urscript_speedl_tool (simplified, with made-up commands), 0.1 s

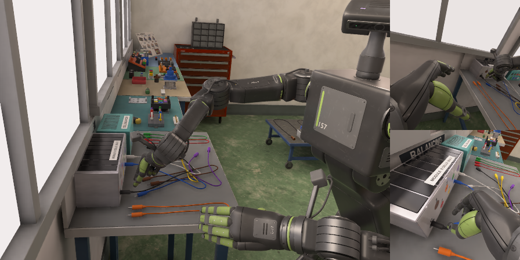R -158 536 908, -45 89 -6, -13 0 99, 10, tips 15 29 124, 15 64 125, 6 44 70, -10 41 62, -21 40 58. L 98 412 568, -31 53 79, 95 23 21, 96, tips 15 12 123, 21 -106 124, 4 -106 125, -13 -107 122, -28 -104 102. Base. Camera 602, 2 36 93, 100 -6 0

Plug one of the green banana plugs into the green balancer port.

right: speedl(in_tool([-0.027, 0.246, -0.017, 0.00, -0.01, -0.05]), a=5)
right: rq_move(218)
right: set_thumb([0.000, 0.011, -0.003])
right: set_index([0.000, 0.000, 0.000])
right: set_middle([0.001, 0.000, 0.012])
right: set_ring([0.000, 0.000, 0.000])
right: set_little([-0.003, -0.010, 0.008])
left: speedl(in_tool([0.004, 0.000, 0.004, 0.00, 0.00, 0.00]), a=5)
left: rq_move(0)
left: set_thumb([0.000, 0.000, 0.000])
left: set_index([0.000, 0.000, 0.000])
left: set_middle([0.000, 0.000, 0.000])
left: set_ring([0.000, 0.000, 0.000])
left: set_little([0.000, 0.000, 0.000])
set_base([-0.005, 0.002, 0.00])
